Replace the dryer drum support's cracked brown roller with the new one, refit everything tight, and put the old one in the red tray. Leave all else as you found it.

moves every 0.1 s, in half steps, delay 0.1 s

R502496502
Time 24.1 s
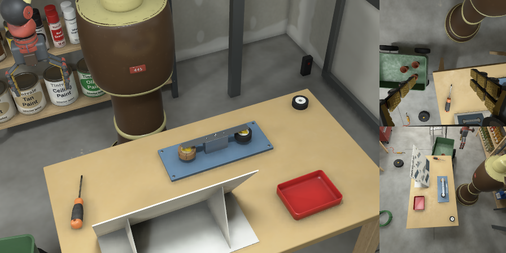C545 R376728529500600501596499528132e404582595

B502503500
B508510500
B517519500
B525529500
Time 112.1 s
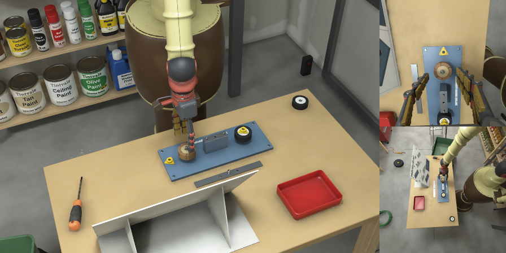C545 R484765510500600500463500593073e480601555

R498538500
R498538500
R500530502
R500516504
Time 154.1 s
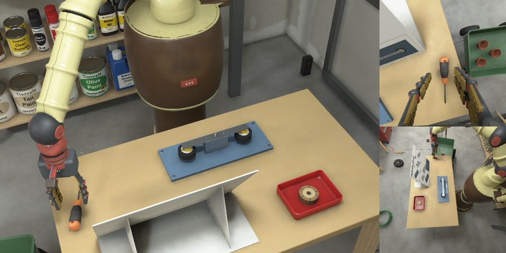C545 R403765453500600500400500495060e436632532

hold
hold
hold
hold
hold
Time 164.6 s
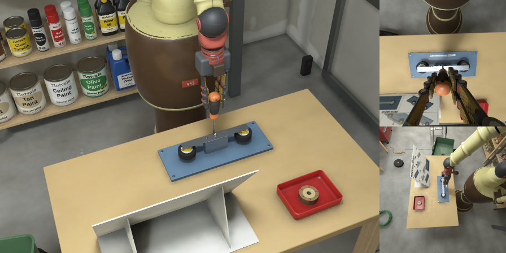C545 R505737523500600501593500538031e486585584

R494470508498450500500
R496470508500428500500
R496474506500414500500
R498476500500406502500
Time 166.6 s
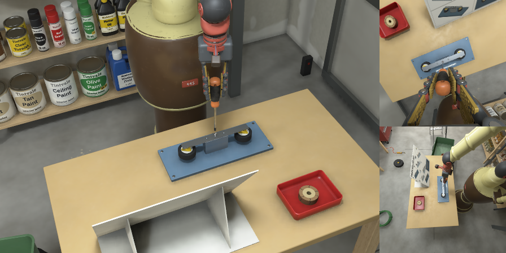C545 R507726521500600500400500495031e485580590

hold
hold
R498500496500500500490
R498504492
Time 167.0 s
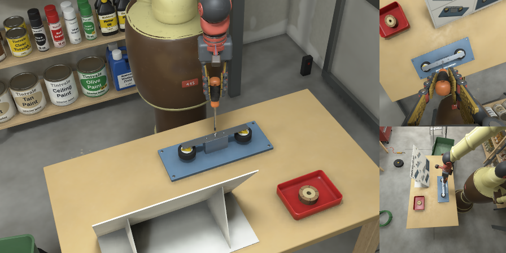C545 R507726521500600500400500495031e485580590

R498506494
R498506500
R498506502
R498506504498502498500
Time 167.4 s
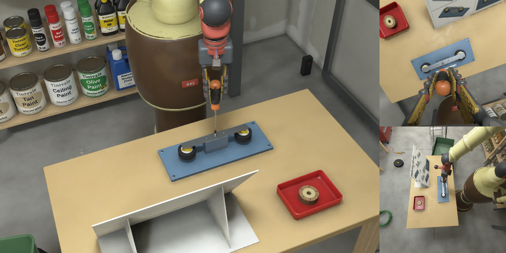C545 R507727519500600500400500495030e485581588

R496506502500514498500
R498506502500530500500
R498506500500564500500
R498506502500594500500
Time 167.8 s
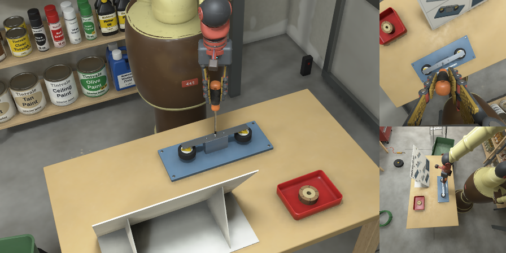C545 R507728519500600500400500509030e485581587

R498506502500612498500
R496506502500616498500
R496506502500616498500
R496506500500616498500
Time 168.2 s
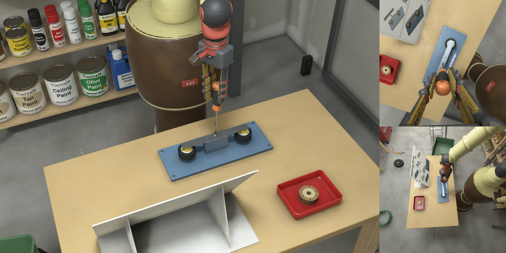C545 R507728519500600500435500576030e486581587

R498506500500618498500
R498506502500618498500
R496506502500616498500
R496506502498616498500
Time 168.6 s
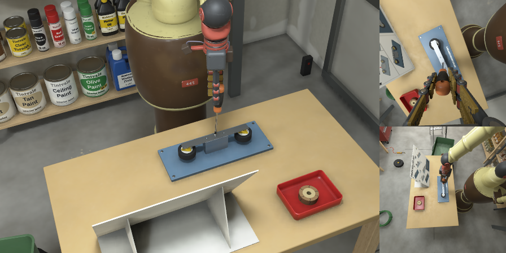C545 R507728519499600500510500599030e486581586

R496506502498616498500
R496506502498616498500
R496506502500616498500
R496506502500618498500
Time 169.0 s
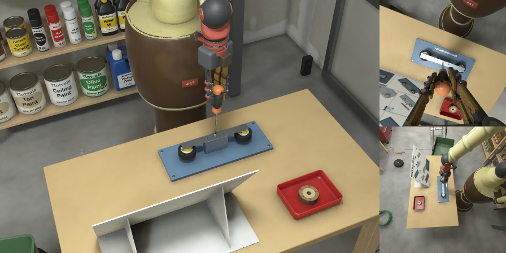C545 R507728519499600500579500562030e486581586

R496506502498616498500
R496506504498616498500
R496506504498616498500
R496506504500618498500
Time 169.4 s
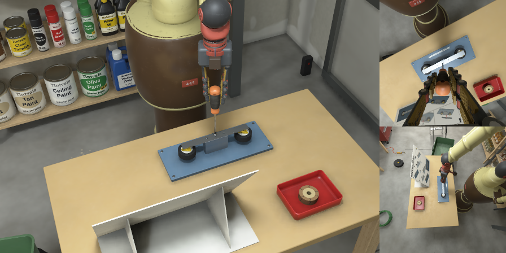C545 R507728519500600500599501486030e486581586

R496506504500616498500
R496506504500616498500
R496506504498616498500
R498506504498618498500
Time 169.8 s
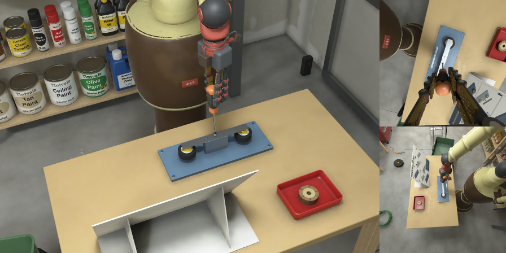C545 R506728519500600501558501419030e486581586

R498506504498618498500
R498506504500616498500
R498506502500616498500
R498506502500616498500
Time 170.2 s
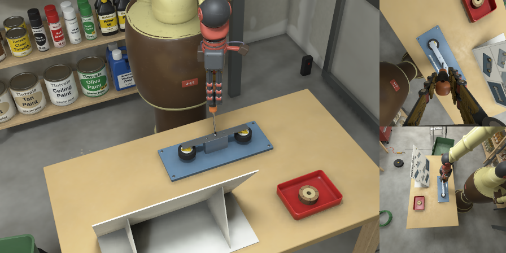C545 R506728519500600501482500402030e486581586

R498506504498616498500
R498506504498610500500
R498506502498572500500
R498506502500530500500
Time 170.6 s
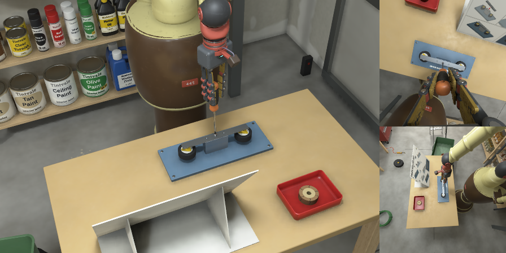C545 R507728520500600500419500442030e486581586

hold
hold
hold
R496496502498488500500
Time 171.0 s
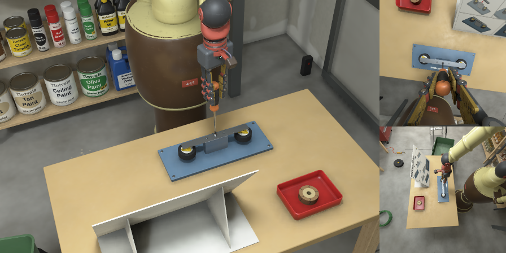C545 R507728519500600501416500446030e486581586

R496488502498468500500
R496486502498434500500
R496490502500402500500
R494496504500386500500
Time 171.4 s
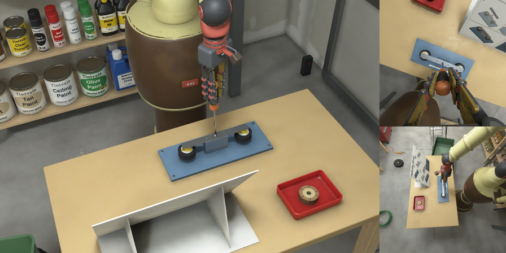C545 R507727519500600500437500423030e485580588

R496496500500382500500
R496496500500382500500
R496498500500382502500
R496498500500382502500
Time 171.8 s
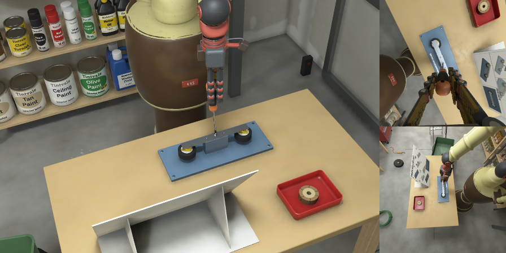C545 R506727519500600500514500401030e485580587

R498496500500380500500
R498496500500380500500
R498496500498382500500
R498496500498382500500
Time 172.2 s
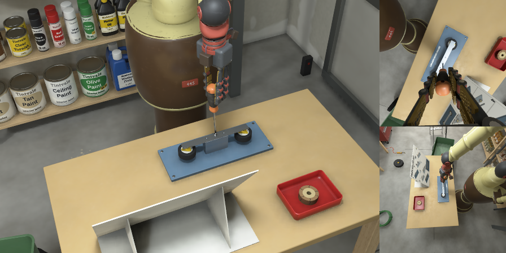C545 R506727519500600500583500444030e485580587

R498496500500382502500
R498496502500380502500
R498498500500380500500
R498496500498382500500
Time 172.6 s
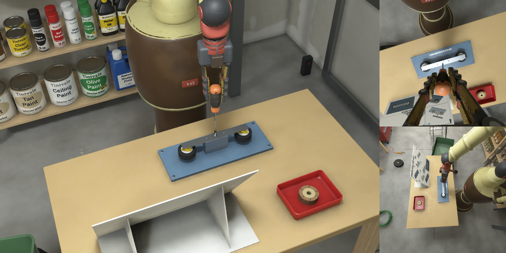C545 R507727519500600500597500524030e485580587

R498496500498382500500
R500496502498380502500
R500498504500380502500
R498498502500382502500
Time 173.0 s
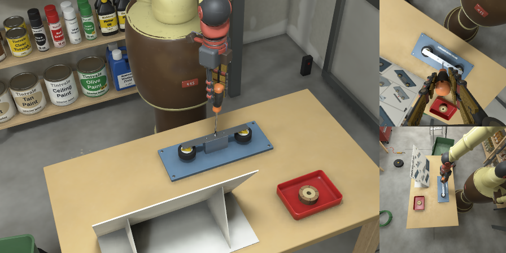C545 R507727519500600500548500588030e485580587

R498496502500382500500
R498496502500380500500
R498496504500388500500
R498502504498428500500
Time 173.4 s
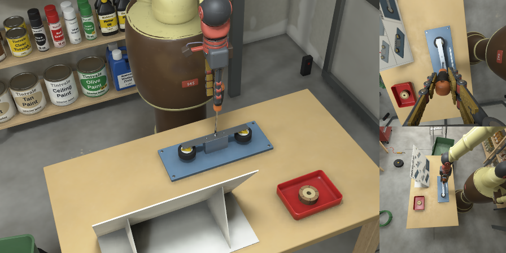C545 R507727519500600500467500594030e486580587

R498508502
R498510502500508500500
R498506500500530500500
R496504500500566498500
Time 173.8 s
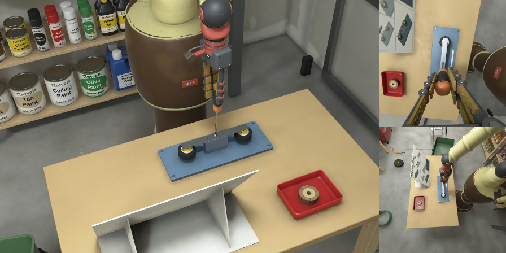C545 R507728519500600500452500588030e486580586

R496504500500598498500
R496504500500618498500
R496504502500620500500
R496504502498620498500
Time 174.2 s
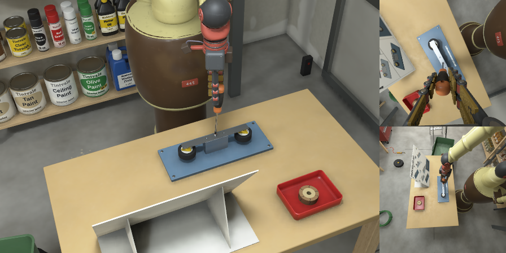C545 R507728519500600501517500599030e486580585

R496504502498622498500
R494504502500622498500
R494504502500622498500
R496504502500620498500
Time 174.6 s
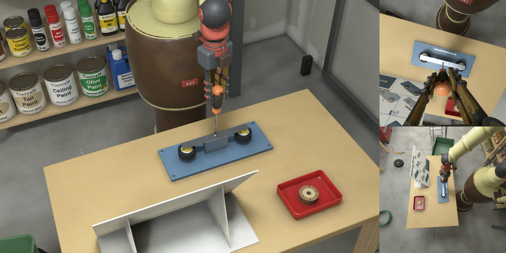C545 R507728519500600500584500554030e486580585

R496504504500620498500
R496504504498622498500
R496504504498622498500
R496504504500622498500
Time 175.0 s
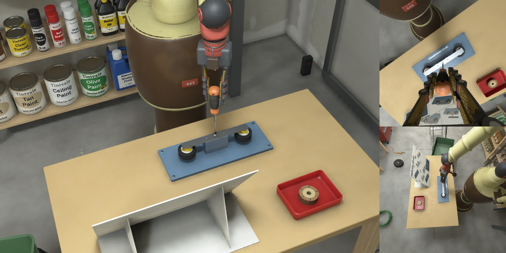C545 R506728519500600500596500473030e486580585

R496504504500620498500
R498504504500620498500
R498504504498622498500
R498504504498622498500
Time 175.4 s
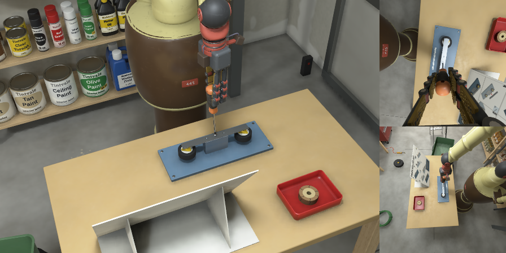C545 R506728519500600501545501411030e486580585

R498504504498622498500
R498504504498620498500
R498504504498620498500
R498504502498622498500
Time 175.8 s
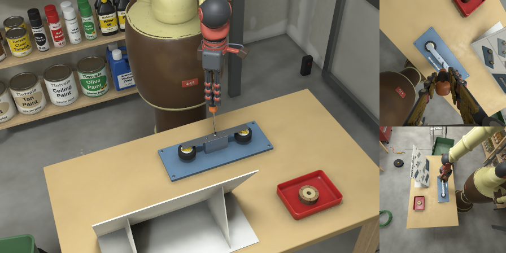C545 R506728519500600500464500407030e486580585

R498504502500614498500
R498504502498574498500
R498504502498532500500
hold
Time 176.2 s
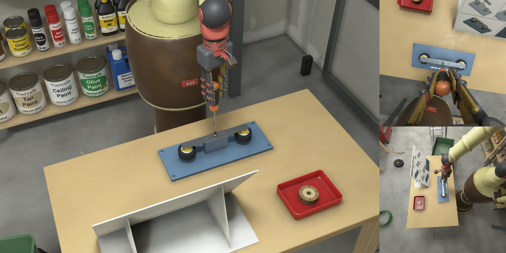C545 R507728519500600501416500446030e486580585

hold
hold
R496494502498488498500
R496488502498470498500
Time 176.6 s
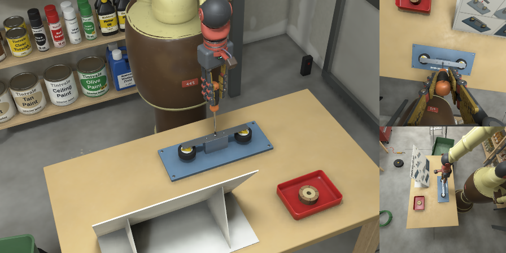C545 R507728519500600501416500446030e486580585

R496486502498434500500
R496490504498402500500
R496496502500384502500
R496496500500382502500
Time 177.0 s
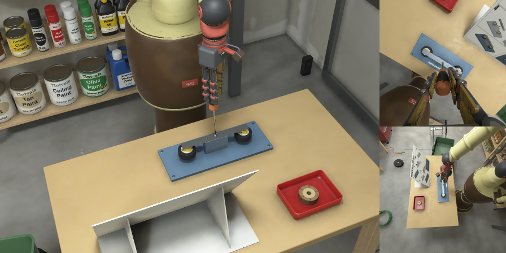C545 R507727520500600500454500411030e485579587

R496498500500382502500
R496496500500382500500
R496496502500382500500
R496496500500382500500
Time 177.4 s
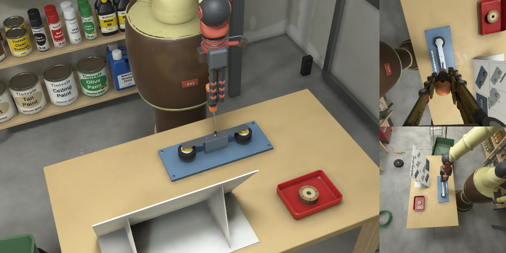C545 R506727519500600500534500406030e485579587

R498496500500380502500
R498496500500380502500
R498498500500380502500
R498498500500382500500
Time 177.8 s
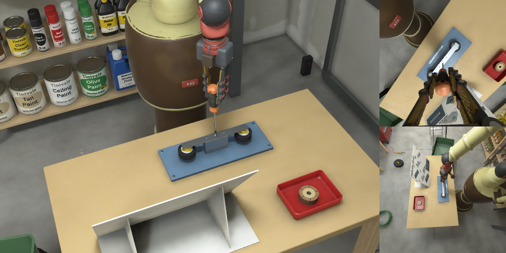C545 R506727519500600500593500462030e486579586

R498496500500382500500
R498496500500382500500
R498498502498380500500
R500498502498380500500
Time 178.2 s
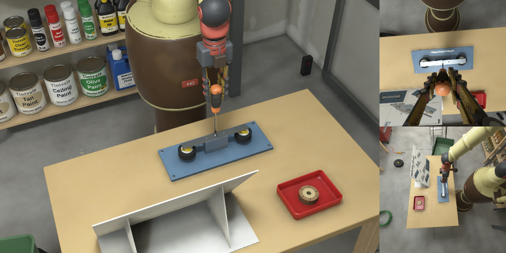C545 R507727519500600500590500543030e486579586

R498496502498380502500
R498496502500382502500
R498496502500382502500
R500496502500382500500
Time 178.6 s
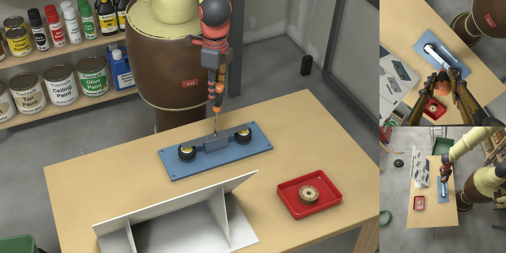C545 R507727519500600500529500596030e486579586

R500496502500380500500
R498498504500388500500
R496504504498428500500
R496508502
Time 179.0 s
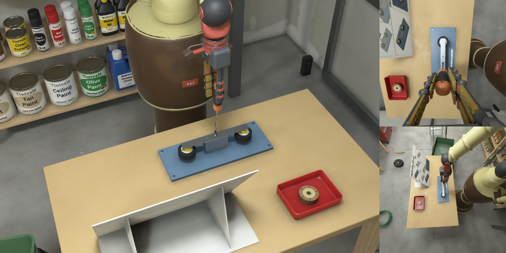C545 R507727519500600500452500588030e486579586

R498508502500508500500
R498504500500530500500
R498504500500566500500
R496504500500598498500
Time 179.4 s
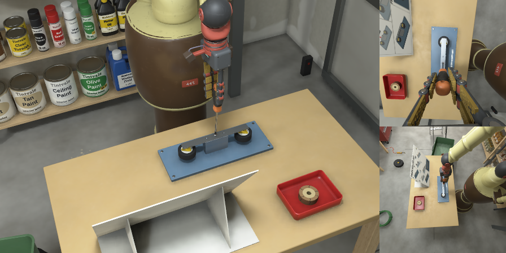C545 R507728519500600500460500591030e486580585

R496504500500616498500
R496504502498620498500
R496504502498622500500
R496504502500622498500
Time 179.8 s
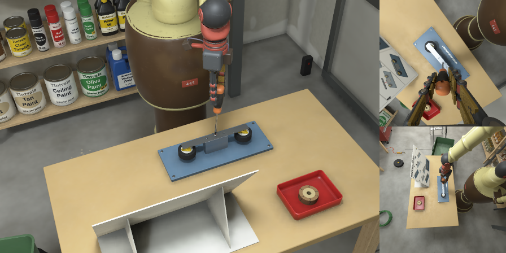C545 R507728519500600500537500593030e486580585

R494504502500622498500
R494504502500620498500
R496504504500620498500
R496504504500620500500
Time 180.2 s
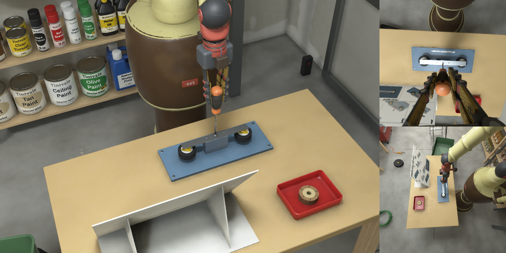C545 R507728519500600500594500535030e486580585

R496504504498622500500
R496504504498622498500
R496504504498622498500
R496504504500620498500
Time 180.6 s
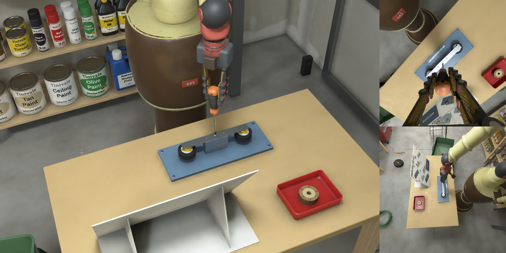C545 R506728519500600500589500454030e486580585

R496504504500620498500
R498504504500622498500
R498504504500622498500
R498504504500620498500
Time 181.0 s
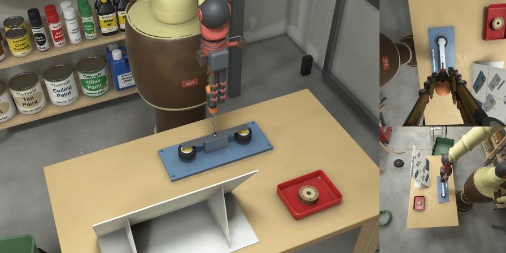C545 R506728519500600500525500403030e486580585

R498504504500620498500
R500504504498622498500
R500504502500622498500
R500504502500614498500
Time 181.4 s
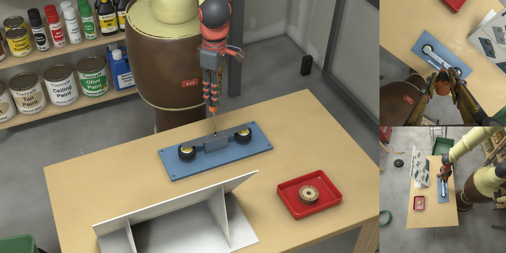C545 R507729520500600500446500416030e486580585

R498504502500574498500
R498504502498532500500
hold
hold
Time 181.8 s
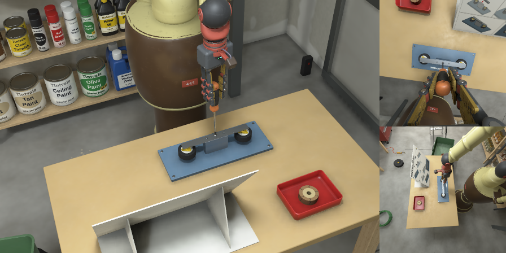C545 R507729519500600500415500447030e486580585

hold
R496496502498488500500
R496488502498468500500
R496486502498434500500
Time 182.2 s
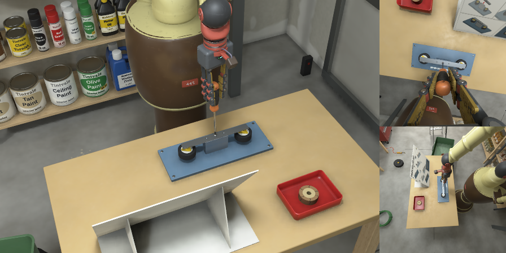C545 R507728520500600500419500442030e486580585

R496490502500404500500
R496496504500386500500
R496498500500382500500
R496496500500380500500
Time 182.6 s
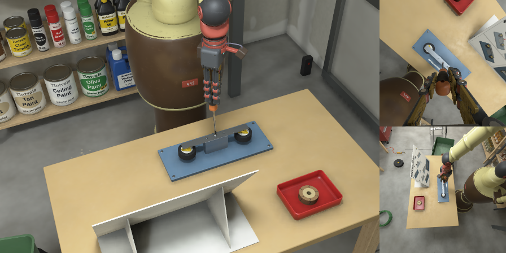C545 R507727519500600500472500404030e486579586

R496496500500380502500
R496496500500382502500
R496498500500382502500
R498498500500382500500
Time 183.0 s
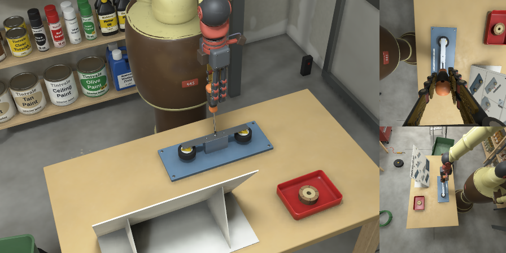C545 R506727519500600500553500415030e486579586

R498496500500380500500
R498496500500380500500
R498496502500380500500
R498496502498382500500
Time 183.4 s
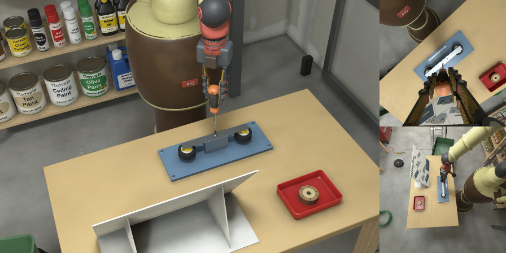C545 R506727519500600500598500482030e486579586

R498496500498382500500
R498496502498382502500
R498498502500380502500
R500498502500380502500
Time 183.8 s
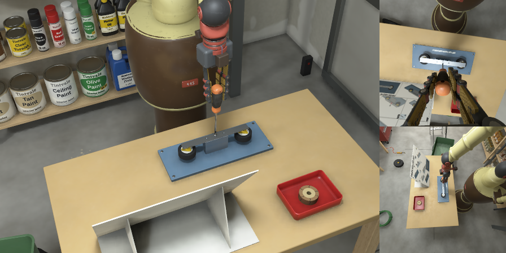C545 R507727519500600500579500561030e486579586

R500498500500382500500
R498496502498382500500
R498496502498380500500
R498496504498380502500
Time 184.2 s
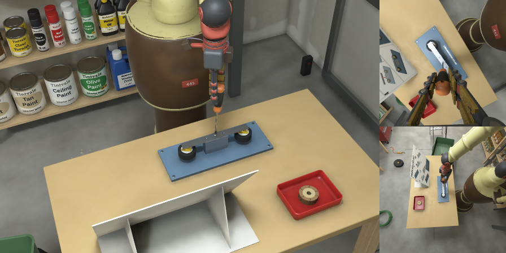C545 R507727519500600500508500600030e486579586

R498498504500388502500
R498502502500428500500
R498508502
R496508500500508500500
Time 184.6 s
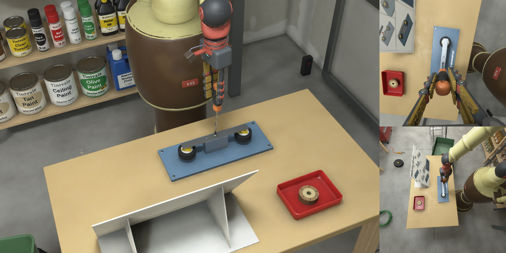C545 R507728519500600500448500585030e486579586

R496506500500532500500
R496504500500566500500
R496504502498598500500
R496504502500616500500
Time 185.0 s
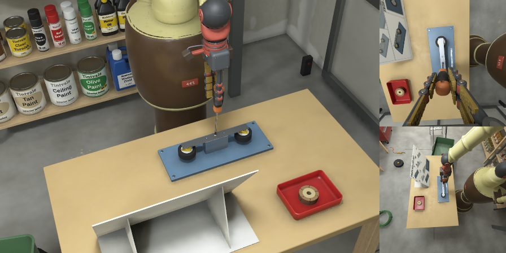C545 R507729519500600500476500597030e486580584

R496504500500622498500
R494504500500622498500
R494504502500622498500
R496504502500620500500
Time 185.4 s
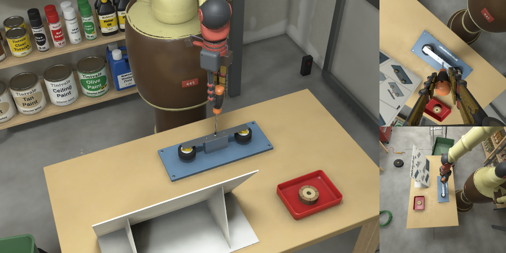C545 R507729519500600500555500583030e486580584

R496504502500620500500
R496504504500620498500
R494504504498622498500
R496504504500622498500
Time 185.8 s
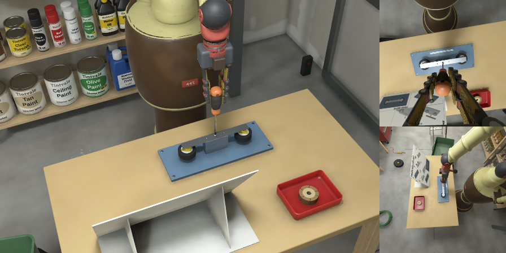C545 R507729519500600500599500515030e486580584

R496504504500622498500
R496504504500622498500
R496504504500622498500
R498504504500620498500
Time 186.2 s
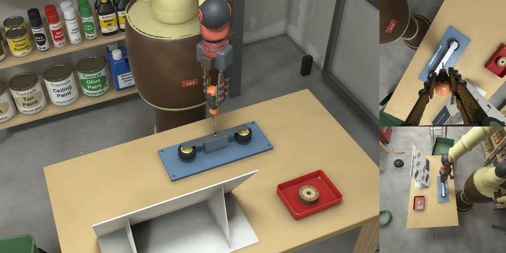C545 R506729519500600500577500437030e486580584

R498504504500620498500
R498504504498622498500
R498504504498622498500
R500504504498622498500
